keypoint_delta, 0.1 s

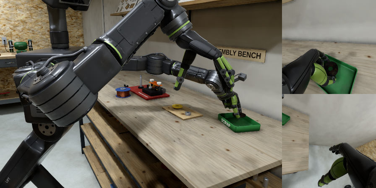R 147 143 562, 0 100 0, 99 0 -13, 96, tips 15 -12 123, 21 106 124, 4 106 125, -13 107 122, -28 104 102. L 438 381 1001, 38 91 -18, -48 3 -88, 32, tips 15 -15 124, 15 -80 126, 6 -45 63, -10 -43 56, -22 -42 51. Base. Camera 435, 0 27 96, 100 1 0

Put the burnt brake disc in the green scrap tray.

R500500500500500500500500500t500500500 L499506500508499512493500486t501488499i501512499m500500500r500500500l500500500 B500500500
